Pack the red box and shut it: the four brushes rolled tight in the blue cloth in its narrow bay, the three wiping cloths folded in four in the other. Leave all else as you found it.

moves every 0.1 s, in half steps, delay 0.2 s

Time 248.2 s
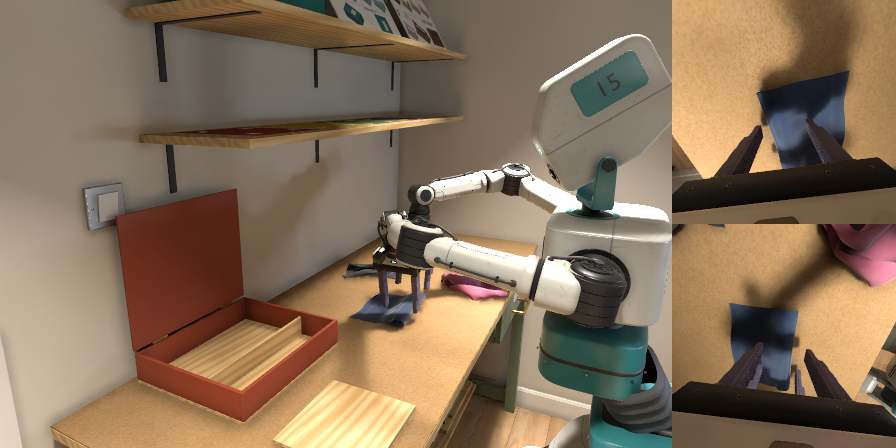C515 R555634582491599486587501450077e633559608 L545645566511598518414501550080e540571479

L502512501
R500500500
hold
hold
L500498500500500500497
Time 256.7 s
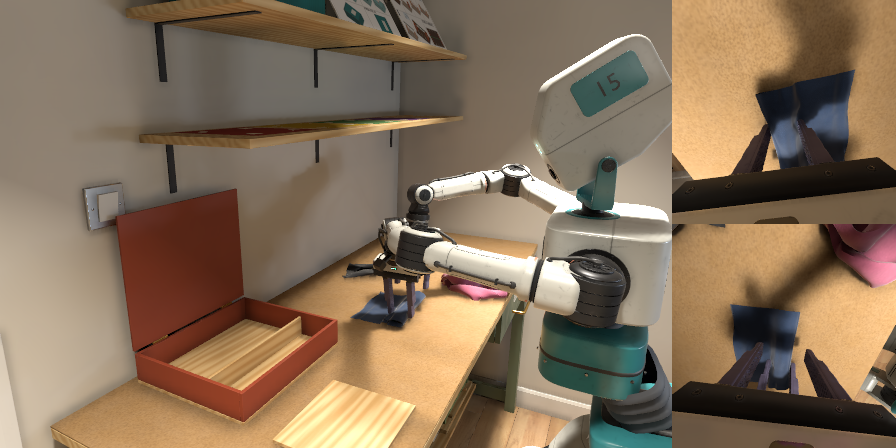C515 R554634583491599485587500450077e633560608 L545649567511598518414500550050e541574480

hold
hold
hold
hold
hold
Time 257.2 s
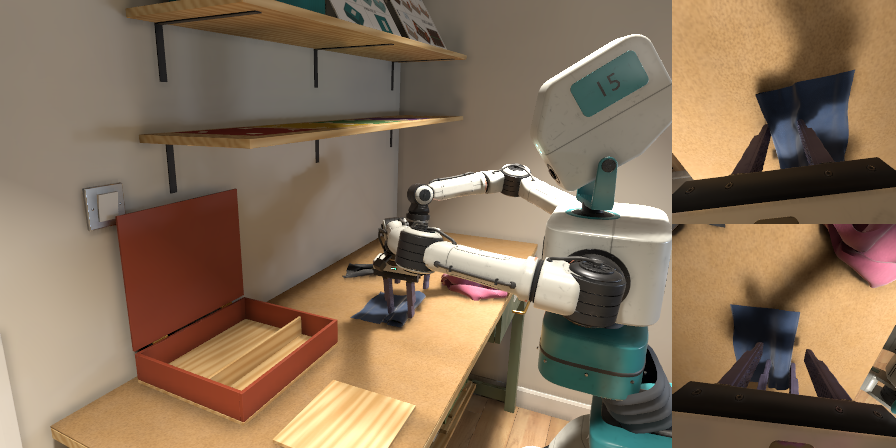C515 R554634583491599485587500450077e633560608 L545649567511598518414500550050e541574480

hold
hold
hold
hold
hold
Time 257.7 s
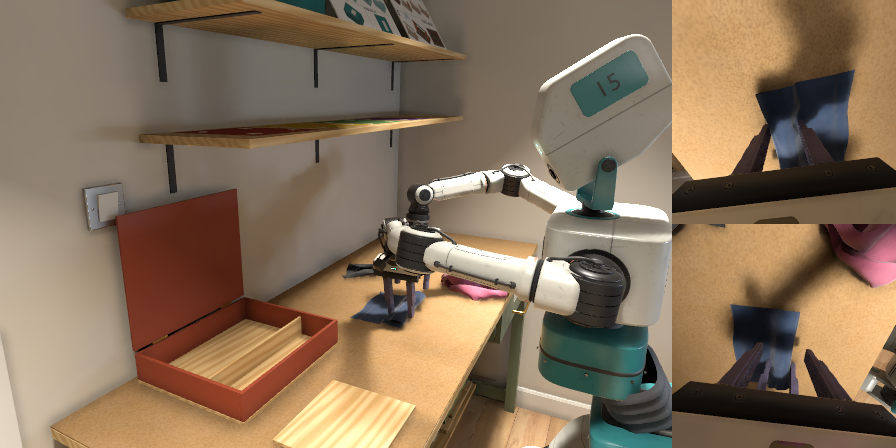C515 R554634583491599485587500450077e633560608 L545649567511598518414500550050e541574480

hold
hold
hold
hold
hold
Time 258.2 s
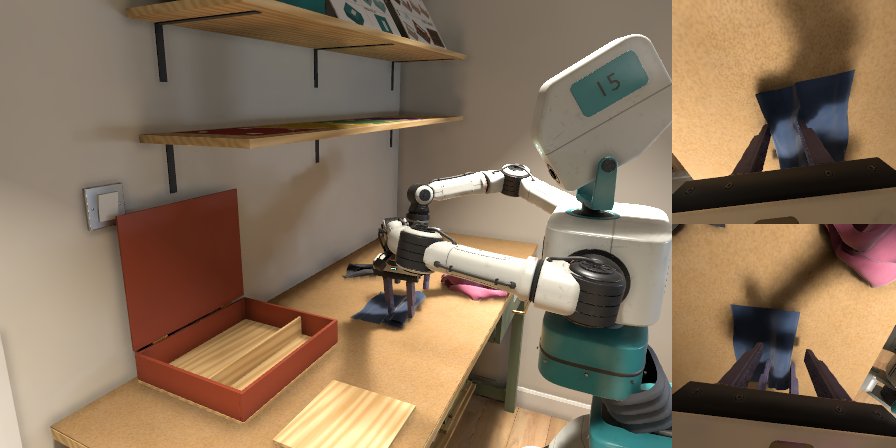C515 R554634583491599485587500450077e633560608 L545649567511598518414500550050e541574480

hold
hold
hold
hold
hold
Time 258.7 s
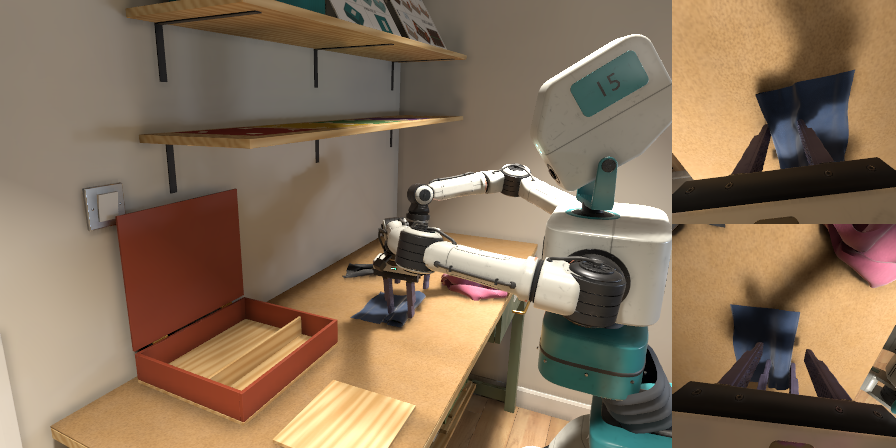C515 R554634583491599485587500450077e633560608 L545649567511598518414500550050e541574480

hold
hold
hold
hold
hold
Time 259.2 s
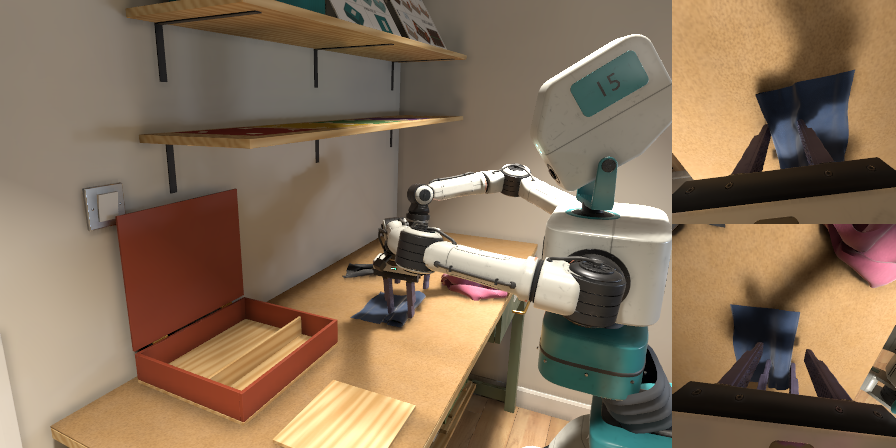C515 R554634583491599485587500450077e633560608 L545649567511598518414500550050e541574480

hold
hold
hold
hold
hold
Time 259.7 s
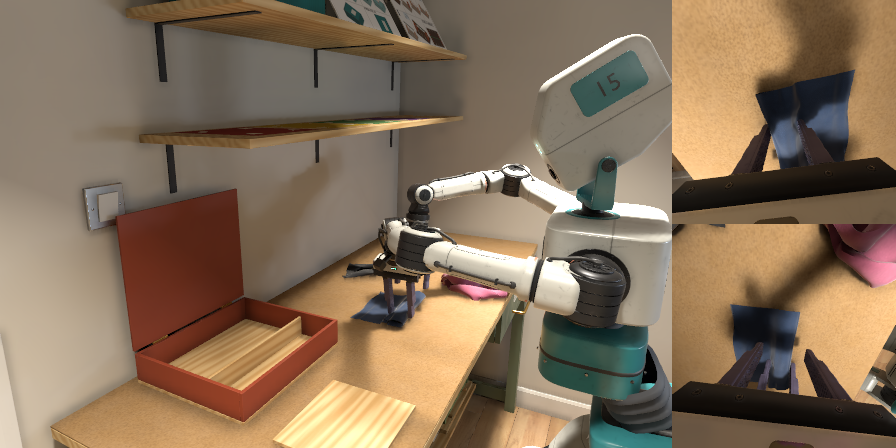C515 R554634583491599485587500450077e633560608 L545649567511598518414500550050e541574480

hold
hold
hold
L500500500500500500497
hold
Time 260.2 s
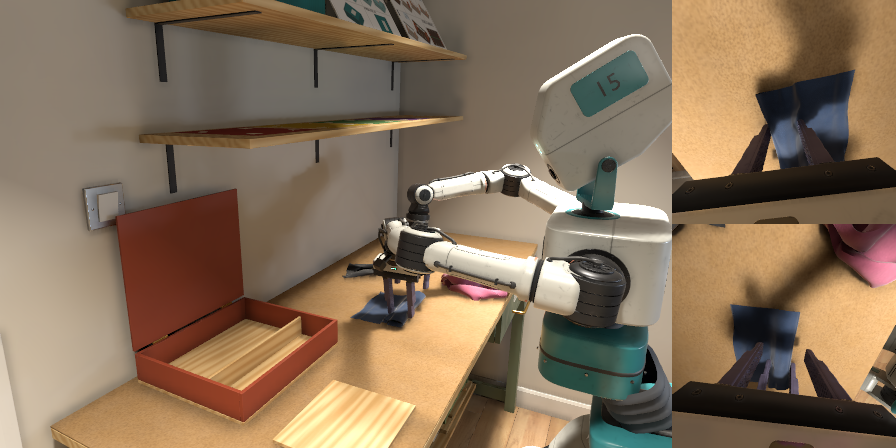C515 R554634583491599485587500450077e633560608 L545649567511598518414500550050e541574480

hold
hold
hold
hold
hold
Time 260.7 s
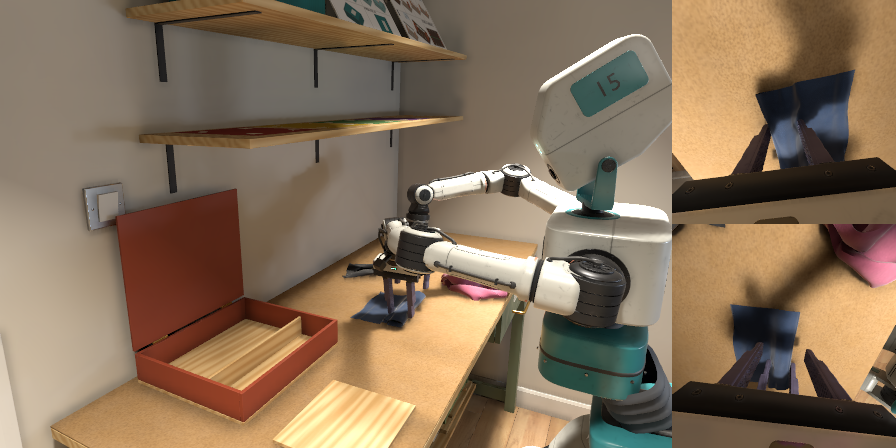C515 R554634583491599485587500450077e633560608 L545649567511598518414500550050e541574480

hold
L500500500500500500497
hold
hold
hold
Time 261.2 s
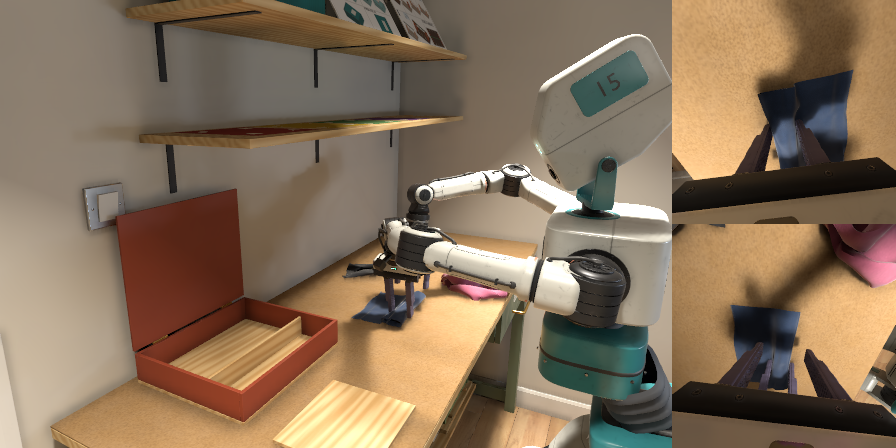C515 R554634583491599485587500450077e633560608 L545649567511598518414500550044e541574480

hold
hold
hold
hold
hold
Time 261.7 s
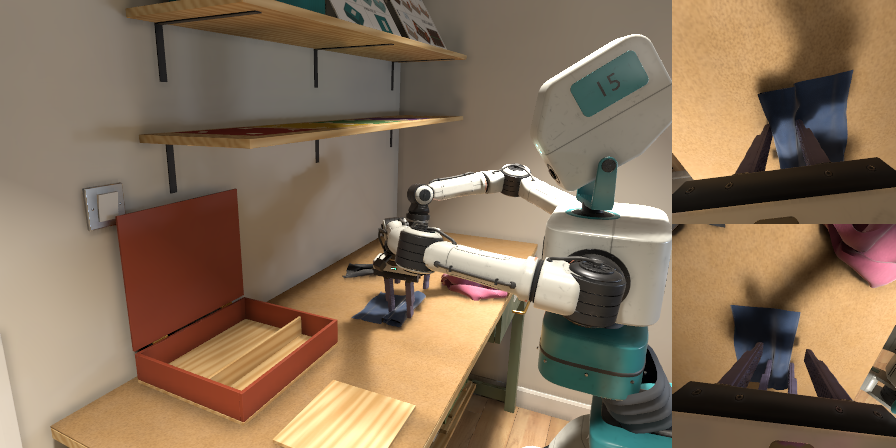C515 R554634583491599485587500450077e633560608 L545649567511598518414500550044e541574480

hold
hold
hold
hold
hold
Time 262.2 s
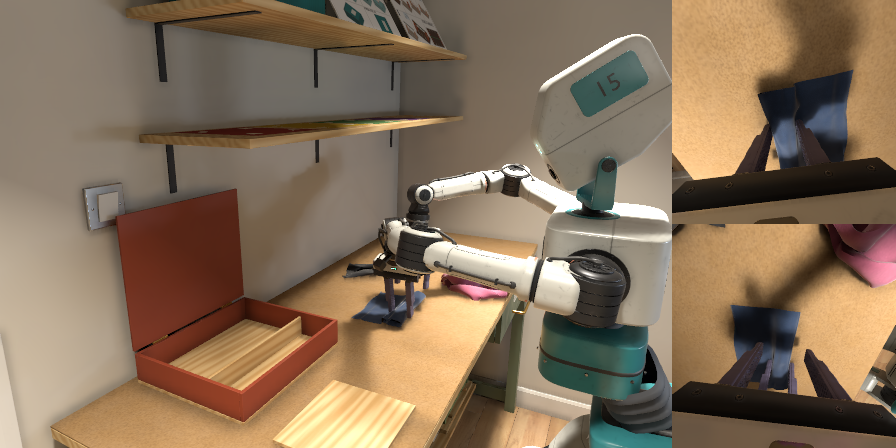C515 R554634583491599485587500450077e633560608 L545649567511598518414500550044e541574480

hold
hold
hold
hold
hold
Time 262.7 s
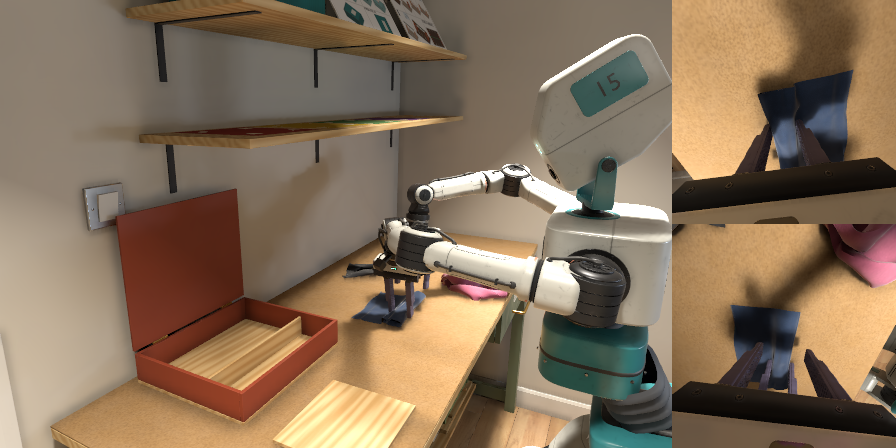C515 R554634583491599485587500450077e633560608 L545649567511598518414500550044e541574480

hold
hold
hold
hold
hold
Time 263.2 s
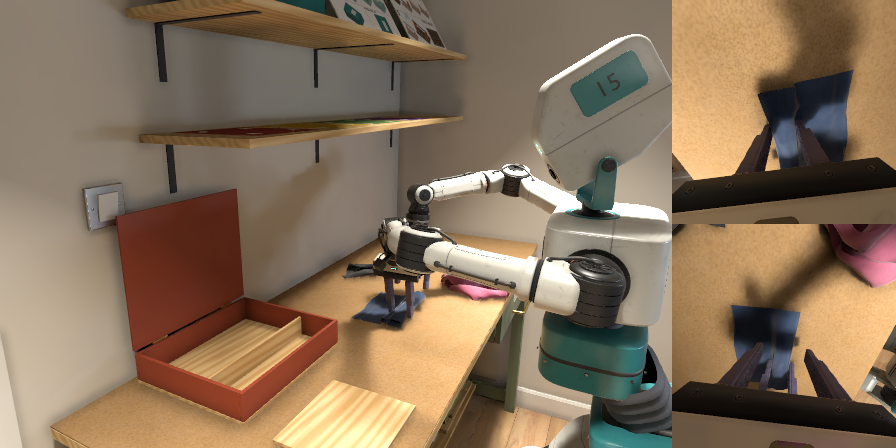C515 R554634583491599485587500450077e633560608 L545649567511598518414500550044e541574480

hold
hold
hold
hold
hold
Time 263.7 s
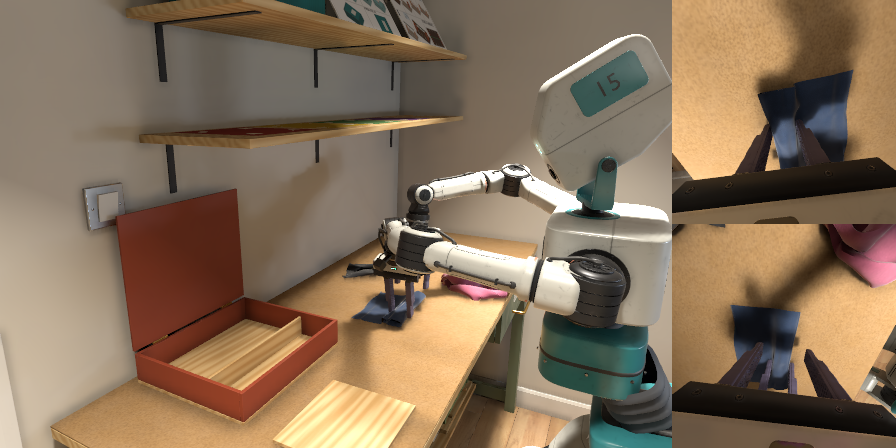C515 R554634583491599485587500450077e633560608 L545649567511598518414500550044e541574480

hold
hold
hold
hold
hold
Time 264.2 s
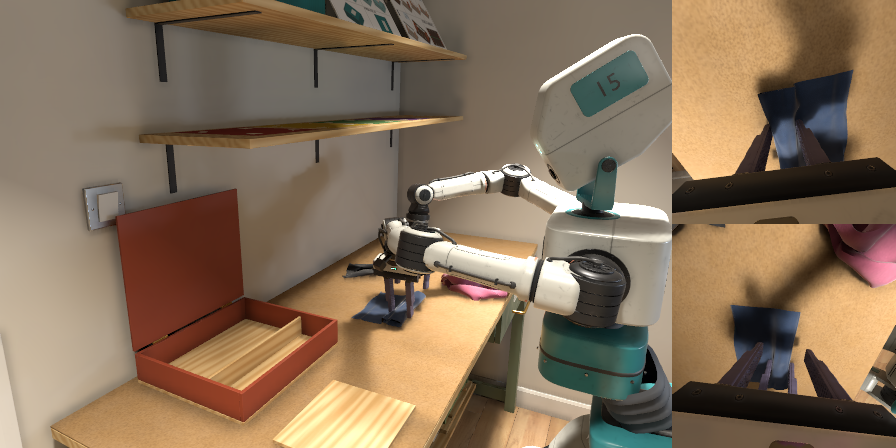C515 R554634583491599485587500450077e633560608 L545649567511598518414500550044e541574480

hold
hold
hold
hold
hold
